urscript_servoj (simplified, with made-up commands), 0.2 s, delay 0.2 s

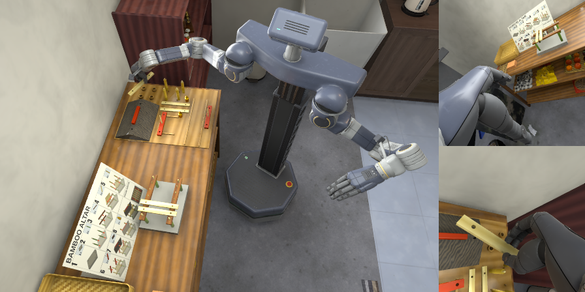R joints 99 77 -70 91 38 -105 65, 284 -649 270, -12 0 -99, -3 -100 0, 15, tips 15 32 124, 23 62 125, 6 62 125, -10 43 56, -22 41 51. L joints 100 70 -38 101 113 -104 -31, 313 408 396, 19 -15 -97, -77 60 -24, 96, tips 15 12 123, 21 -106 124, 4 -106 125, -13 -107 122, -28 -104 102. Torso joints 624. Base. Camera 923 311 1374, -42 -32 -85, -60 80 0
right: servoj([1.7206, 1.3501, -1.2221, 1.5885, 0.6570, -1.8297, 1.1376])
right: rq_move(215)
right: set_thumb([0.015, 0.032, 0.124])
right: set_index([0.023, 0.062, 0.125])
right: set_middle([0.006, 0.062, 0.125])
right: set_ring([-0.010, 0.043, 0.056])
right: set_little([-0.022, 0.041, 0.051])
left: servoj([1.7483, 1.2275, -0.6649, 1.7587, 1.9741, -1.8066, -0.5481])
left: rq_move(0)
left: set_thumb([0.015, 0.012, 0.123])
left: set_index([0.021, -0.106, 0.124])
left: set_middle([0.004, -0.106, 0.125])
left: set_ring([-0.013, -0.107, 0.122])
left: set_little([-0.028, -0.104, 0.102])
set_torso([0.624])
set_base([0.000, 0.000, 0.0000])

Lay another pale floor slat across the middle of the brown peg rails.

right: servoj([1.6189, 1.3930, -1.2089, 1.7119, 0.7438, -1.8463, 1.0511])
right: rq_move(254)
right: set_thumb([0.017, 0.049, 0.118])
right: set_index([0.022, 0.053, 0.122])
right: set_middle([0.006, 0.053, 0.122])
right: set_little([-0.021, 0.041, 0.051])
left: servoj([1.7488, 1.2264, -0.6652, 1.7593, 1.9738, -1.8063, -0.5486])
set_base([0.000, 0.000, 0.0002])
